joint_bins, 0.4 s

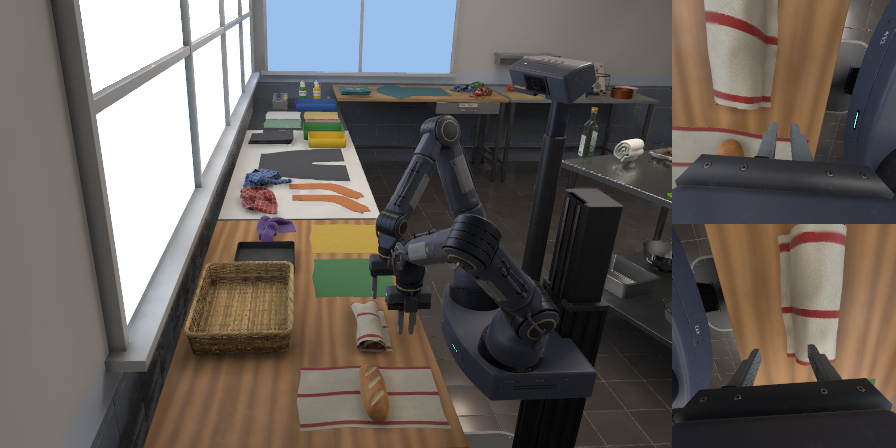R joints -18 22 5 124 -29 46 -43, 339 -112 86, 0 0 -100, 100 -2 0, 67. L joints 11 38 53 124 -54 60 -11, 319 62 80, 0 -1 -100, -100 0 0, 18. Torso joints 489. Base. Camera 613 1289 905, -8 -92 -39, -100 7 2

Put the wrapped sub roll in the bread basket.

119 155 130 91 132 141 137 216 180 98 145 147 138 120 90 53 129 128 128 128
